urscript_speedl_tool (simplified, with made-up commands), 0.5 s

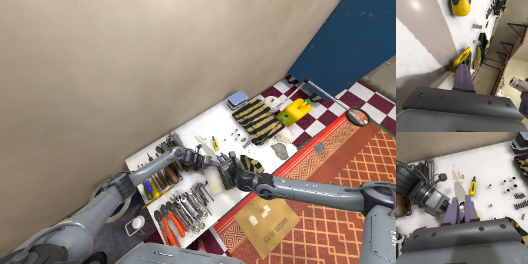R 126 723 176, -33 69 64, 86 -6 51, 16. L 118 843 157, 85 51 -10, 51 -86 -6, 0. Base. Camera 880, 0 91 41, 100 0 0

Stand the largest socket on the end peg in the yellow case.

right: speedl(in_tool([-0.138, 0.056, 0.033, 0.30, 0.08, -0.55]), a=5)
right: rq_move(254)
left: speedl(in_tool([-0.005, -0.020, 0.004, 0.00, 0.00, 0.00]), a=5)
left: rq_move(255)
set_base([0.000, 0.000, 0.000])
